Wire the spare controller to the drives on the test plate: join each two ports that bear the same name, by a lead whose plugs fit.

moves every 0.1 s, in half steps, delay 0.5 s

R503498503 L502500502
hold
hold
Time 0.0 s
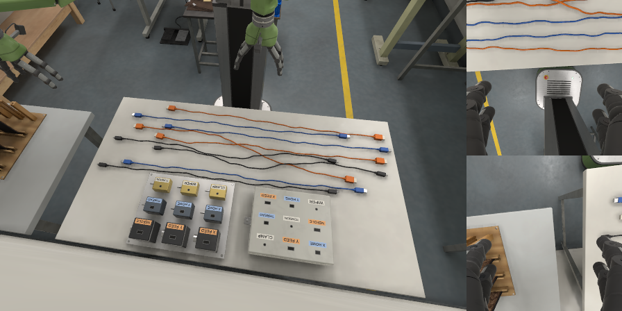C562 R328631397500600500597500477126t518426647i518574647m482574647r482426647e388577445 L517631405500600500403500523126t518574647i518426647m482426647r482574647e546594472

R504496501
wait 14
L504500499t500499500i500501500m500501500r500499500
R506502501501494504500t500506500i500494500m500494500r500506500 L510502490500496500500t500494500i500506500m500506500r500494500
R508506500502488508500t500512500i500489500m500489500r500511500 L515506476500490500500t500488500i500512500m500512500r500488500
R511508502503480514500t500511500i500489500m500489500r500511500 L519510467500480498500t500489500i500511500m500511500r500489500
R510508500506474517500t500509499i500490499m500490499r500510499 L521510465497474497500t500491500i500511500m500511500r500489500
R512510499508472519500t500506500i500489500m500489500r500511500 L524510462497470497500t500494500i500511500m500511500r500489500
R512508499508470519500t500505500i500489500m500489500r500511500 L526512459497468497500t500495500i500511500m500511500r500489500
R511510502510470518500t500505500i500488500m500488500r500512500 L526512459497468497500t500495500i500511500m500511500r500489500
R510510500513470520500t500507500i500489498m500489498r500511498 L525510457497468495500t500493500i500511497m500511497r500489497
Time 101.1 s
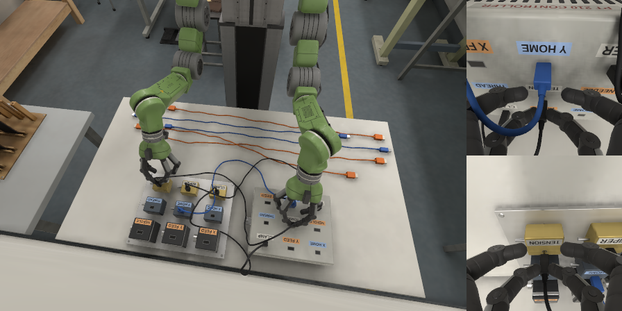C562 R431673321493586450599500485036t518474631i518526631m482512645r482489645e453644423 L538666285488586451599504483035t518526630i518474631m482486646r482509645e553635388

R502500502 L507508503
R502496502 L507504503
hold
hold
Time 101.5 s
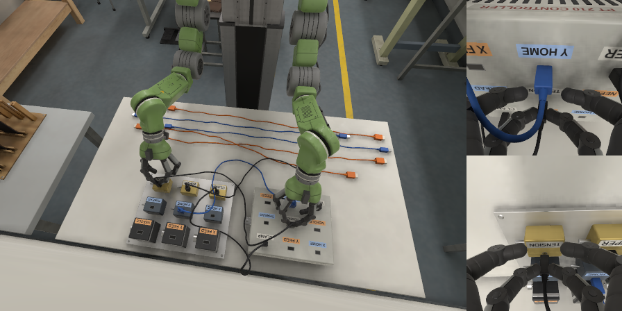C562 R431674321493586449599500486036t518474631i518526631m482511645r482489645e453644424 L538667285489586450599503484035t518526630i518474631m482486646r482508644e553635389

hold
L507508505500502500500
L506510501500502498500
L506512501501502504500
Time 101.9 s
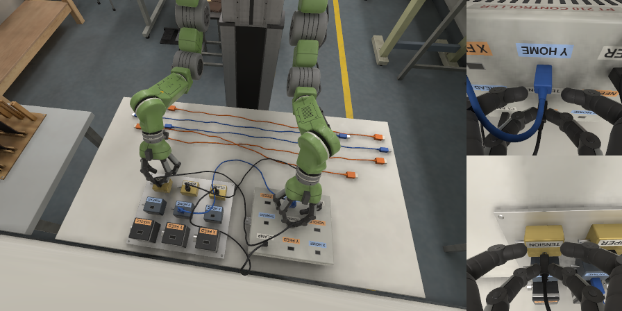C562 R431674321493586450599500485036t518474631i518526631m482511645r482488645e453644424 L538666285489586451599504484035t518526630i518474631m482486646r482508644e553635389

L509514502504500509500
L509516502499500506500
L507520503494500499500
L505520505498500498500
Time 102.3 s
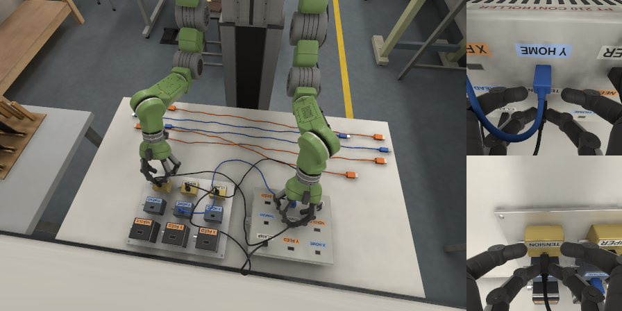C562 R431674321493586450599500485035t518474631i518526631m482511645r482488645e453644424 L538666285489587451599503483035t518526630i518474631m482486646r482508644e553635389

L507518505503500503500
hold
hold
L507508505
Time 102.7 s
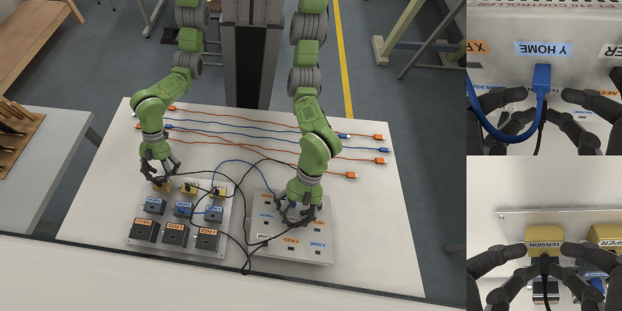C562 R431674322493586450599500485035t518474631i518526631m482511645r482488645e453644424 L538667284488586450598503483035t518526630i518474631m482486646r482508644e553636389

L508500506
L507500505
L507500503
hold
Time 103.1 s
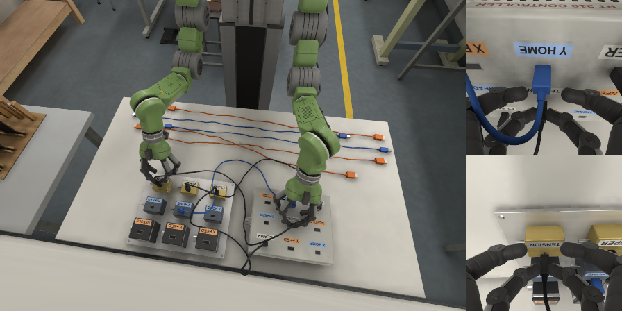C562 R431673322493586450599500486035t518474631i518526631m482511645r482488645e453644424 L538667284488586450598503483035t518526630i518474631m482486646r482508644e553636389

hold
Lm500497500r500512499
Lm500496500r500512498
Lm500494500r500512497
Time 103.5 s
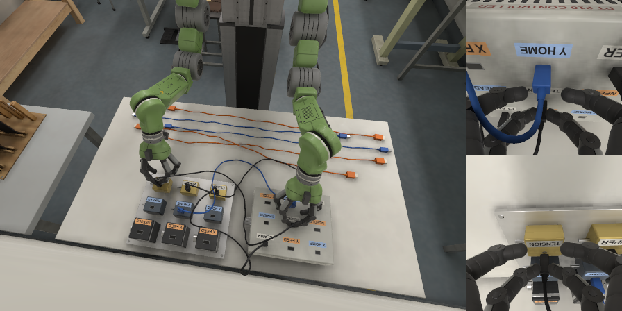C562 R431673321493586450599500485035t518474631i518526631m482511645r482488645e453644424 L538666284488586451598504483035t518525630i518474631m482486646r482508644e553635389

Lm500496500r500507499
Lm500501500r500500503
Lr500496504
hold
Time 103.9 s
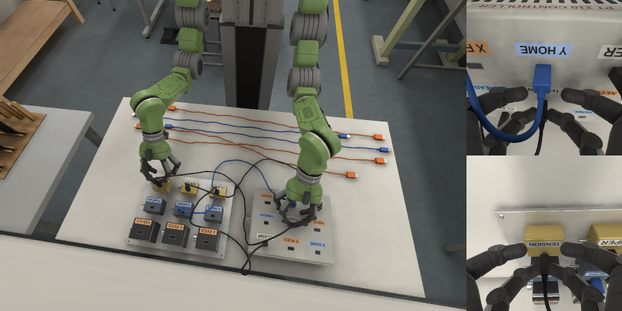C562 R431673321493586450599500485035t518474631i518526631m482511645r482488645e453644424 L538666284488586451598504483035t518525630i518474631m482485646r482513643e553635389

Lr500497502
Lr500498501
hold
hold
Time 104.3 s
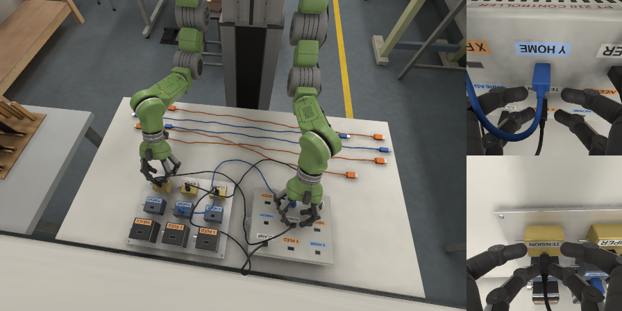C562 R431673321493586450599500485035t518474631i518526631m482511645r482488645e453644424 L538666284488586451598504483035t518526630i518474631m482482646r482520645e553635389

hold
Rm500508500r500492500
Rm500512499r500487499
Rm500514499r500486499
Rm500508500r500493500
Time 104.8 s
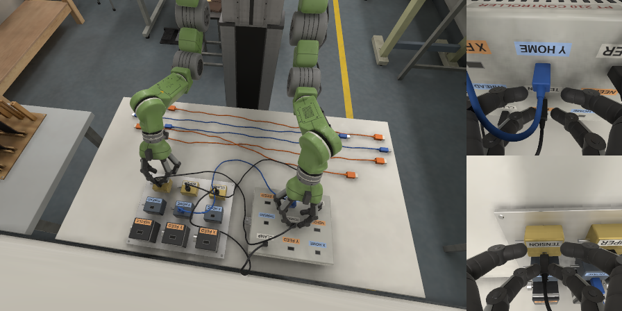C562 R431673321493586450599500485035t518474631i518526631m482511645r482488645e453644424 L538666284488586451598504483035t518525631i518474631m482483646r482516646e553635389

Rm500498502r500503502
Rm500493502r500507502
hold
hold
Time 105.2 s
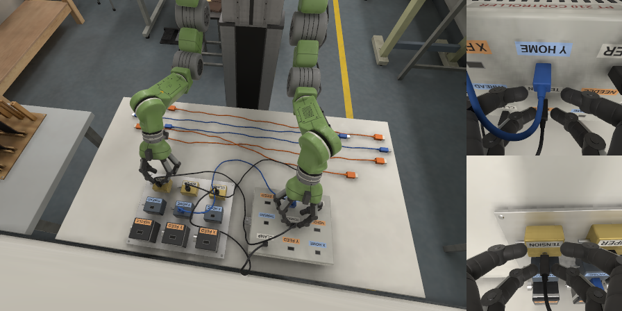C562 R431674321493586450599500485035t518474631i518526631m482521644r482479644e453644424 L538666284488586451598504483035t518525631i518474631m482483646r482516646e553635389

Rr500502500
hold
hold
hold
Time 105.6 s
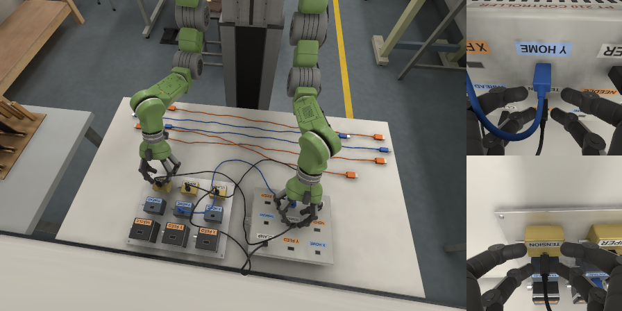C562 R431674321493586450599500485036t518474631i518526631m482518646r482482646e453644424 L538666284488586451598504483035t518525630i518474631m482483646r482516646e553635389

R502492500 L507500505500500500500
R502486498500502500500 L505494505502500498500
R501484496 L502488502502500498500
R503484497 L502482500500498498500
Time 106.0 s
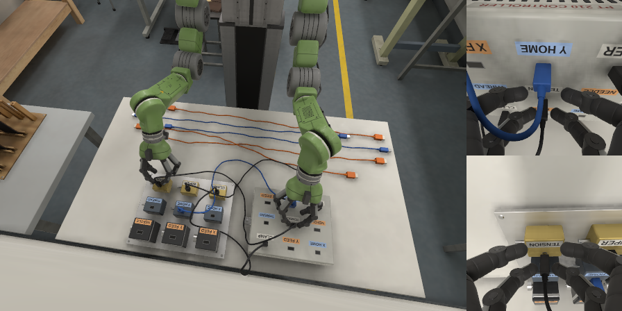C562 R431674321493586450599500485035t518474631i518526631m482517646r482483646e453644424 L538666284488586451598504483035t518525630i518474631m482483646r482516646e553635389

R504486499 L502484502
R500490502 L498488502500500498500m500501500
L498494502500500498500
hold
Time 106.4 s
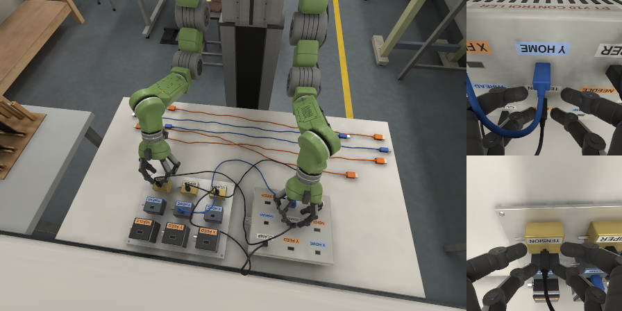C562 R431672321493587450599500485035t518474631i518526631m482517646r482484646e453644423 L538665285490587451599502483035t518525630i518474631m482483646r482516646e553635388

R500500500
hold
hold
hold
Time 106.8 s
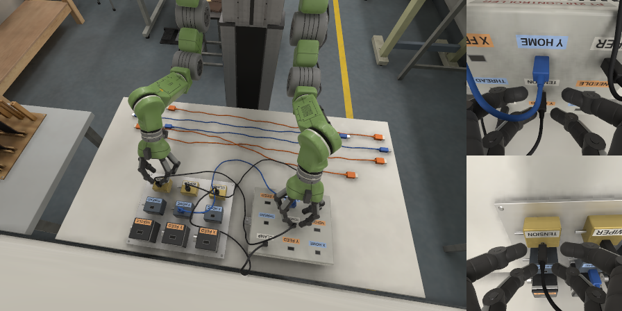C562 R432670320493587450599500485036t518474631i518526631m482517646r482484646e453643422 L538663284491587451599501484036t518526630i518474631m482484646r482516646e552634388

R501498504
hold
hold
hold
L497496503
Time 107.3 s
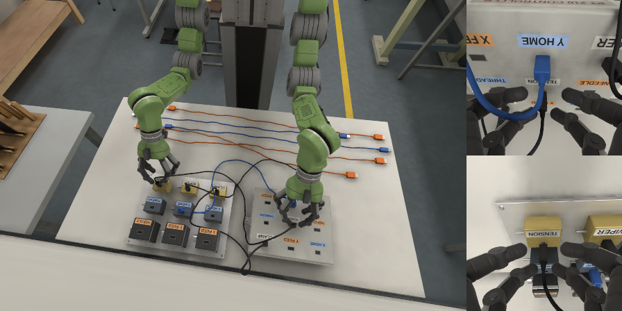C562 R432670320493587450599500485036t518474631i518526631m482517646r482484646e453643422 L538663284492587451599501484036t518526630i518474631m482484646r482516646e552634388

L494494501500498498500
R498498502 L496494501
hold
hold
hold
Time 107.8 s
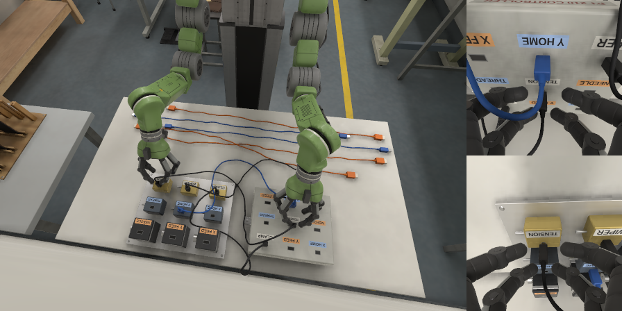C562 R432670320493587450599500485036t518474631i518526631m482517646r482484646e453643422 L538663284492587451599501484036t518526630i518474631m482484646r482516646e552634388

Lm500517494r500483494
hold
hold
Lm500516493r500484493
Lm500518491r500481491
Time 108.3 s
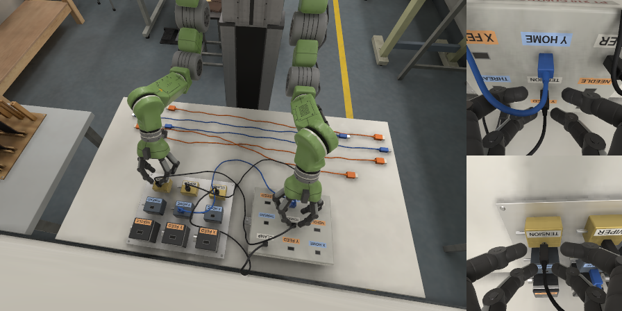C562 R431670320493587450599500485036t518474631i518526631m482517646r482484646e453643422 L538662284493587451599500485036t518526630i518474631m482484646r482516646e552634387

hold
hold
hold
hold
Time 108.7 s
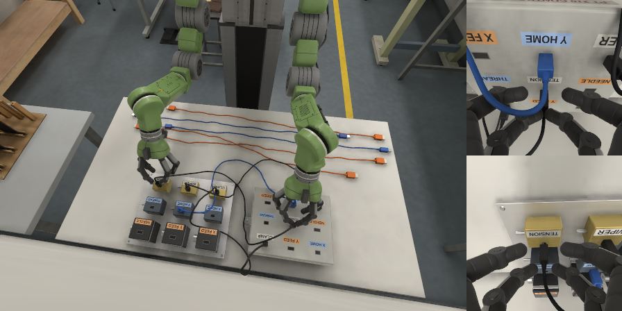C562 R431670320493587450599500485036t518474631i518526631m482517646r482484646e453643422 L538662284493587451599500485036t518526630i518474631m482492644r482508644e552634387

Rm500482494r500517494
hold
Rr500514495
Rm500483493r500517493
Rm500480491r500520491
Rr500520490
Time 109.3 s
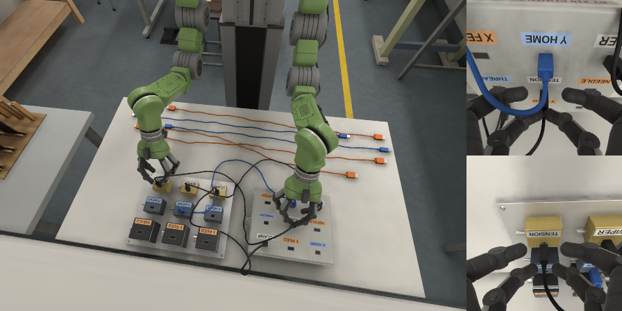C562 R431670320493587450599500485036t518474631i518526631m482517646r482484646e453643422 L538662284493587451599500485036t518526630i518474631m482492644r482508644e552634387

hold
hold
hold
Lm500488499r500512499
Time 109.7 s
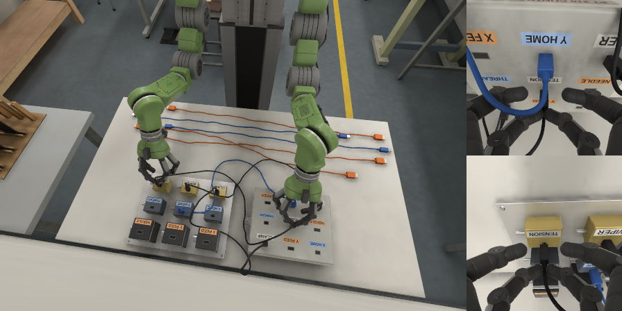C562 R431670320493587450599500485036t518474631i518526631m482509644r482491645e453643422 L538662284493587451599500485036t518526630i518474631m482492644r482508644e552634387

Lm500488498r500512498
Lm500488497r500512497
Lm500493501r500507501
Lm500500503r500500503
Lm500503504r500497504
Lm500504503r500496503
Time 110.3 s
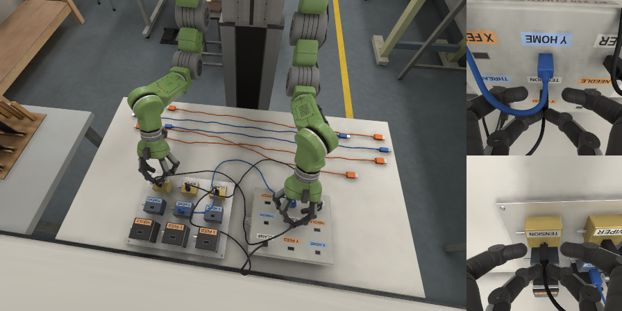C562 R431670320493586450599500485035t518474631i518526631m482509645r482491645e453643422 L538662284493587451599500485036t518526630i518474631m482489643r482511643e552634387

hold
hold
L498498500500502500500m500501500
L496498499
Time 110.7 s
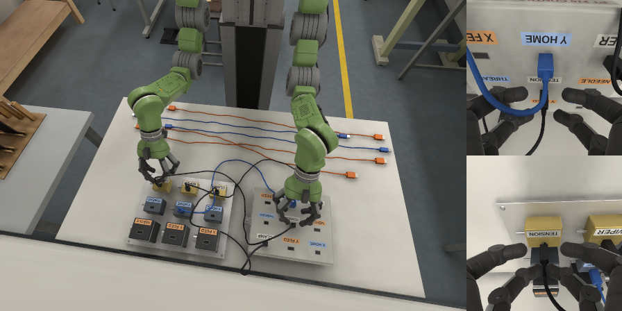C562 R431670320493586450599500485035t518474631i518526631m482509645r482491645e453643422 L538662284493587451599500485036t518526630i518474631m482480644r482520644e552634387

L498498498
hold
L502498500
hold
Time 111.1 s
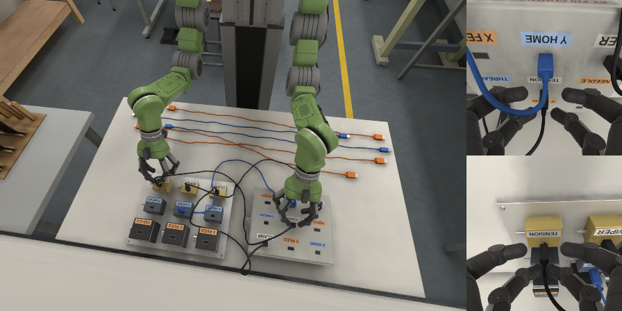C562 R431670320493586450599500485035t518474631i518526631m482509645r482491645e453643422 L538662284493587451599500485036t518526630i518474631m482483647r482517647e552634387

hold
hold
Lm500518494r500483494
hold
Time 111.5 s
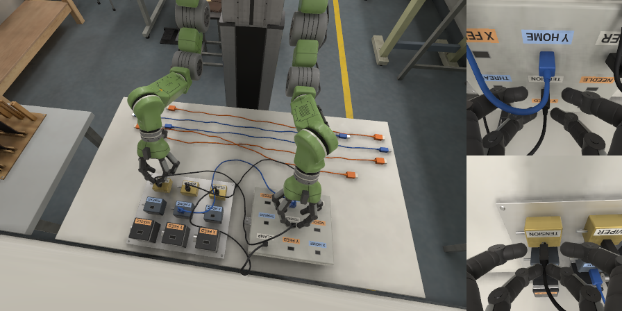C562 R431670320493586450599500485035t518474631i518526631m482509645r482491645e453643422 L537662284492587451599500484036t518526631i518474631m482483647r482516647e552633387

Lm500514495
Lm500517492r500483492
Lm500520490r500480490
hold
hold
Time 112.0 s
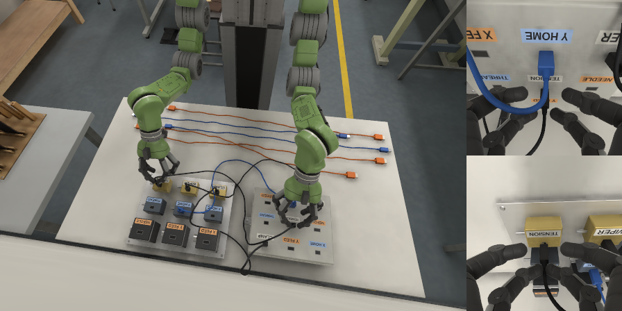C562 R431670320493586450599500485035t518474631i518526631m482509645r482491645e453643422 L537662283492587451599500484036t518526630i518474631m482487646r482513646e552633387

Lm500519490
hold
hold
R500500502 L501498504
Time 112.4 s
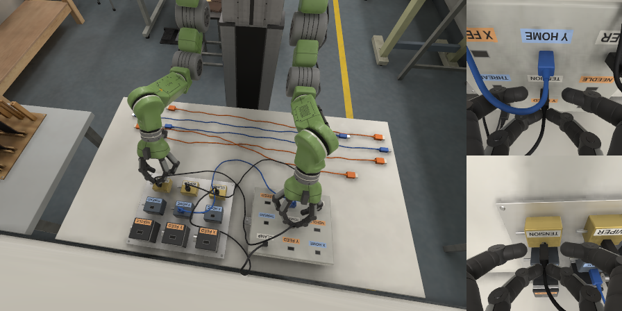C562 R431670320493586450599500485035t518474631i518526631m482509645r482491645e453643422 L537662283492587451599500484036t518526630i518474631m482491644r482509645e552633387

R502504502500498502500 L503502505
R502510502 L503508505
R500518502 L501518506
R500526502 L501526504500498500500
R500532502 L500532502
R500538500 L500536502
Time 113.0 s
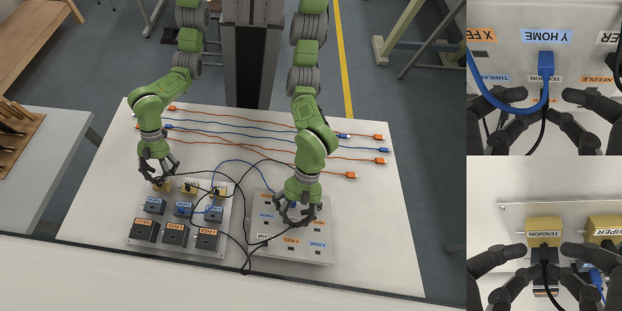C562 R431670320492586450599500485035t518474631i518526631m482509645r482491645e453643422 L537662284492587451599500484036t518526630i518474631m482491644r482509645e552633387

R500536498 L500538502
R500536502 L501538504
R501532504 L501536504
R503524503 L501526504508500500500
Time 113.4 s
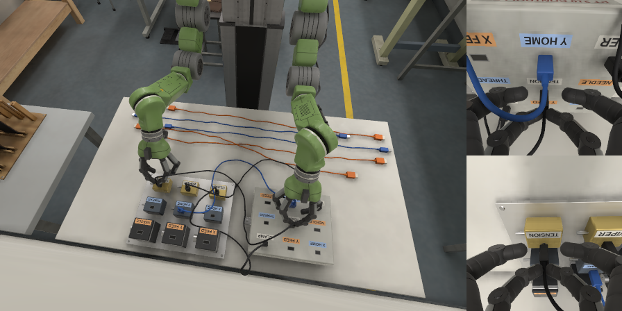C562 R432670320492586449599501485035t518474631i518526631m482509644r482491645e453643422 L538663284492586449599500485036t518526630i518474631m482491644r482509644e552634388

R503514503 L501514504
R503502503 L501504504
R501494504 L501496504
R501494504 L501496504
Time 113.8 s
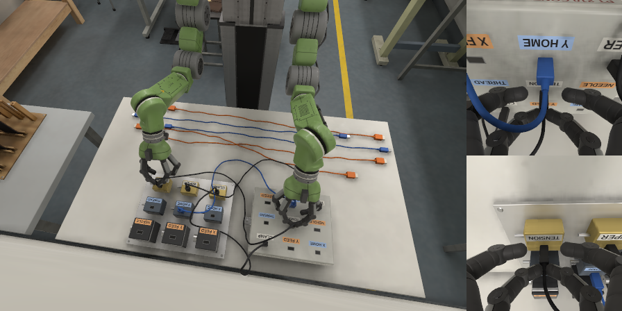C562 R431672320492585448599501486036t518474631i518526631m482509644r482491644e453644423 L538664284492585447599500485036t518526630i518474631m482491644r482509644e552635389

hold
hold
hold
Lm500500498r500500498
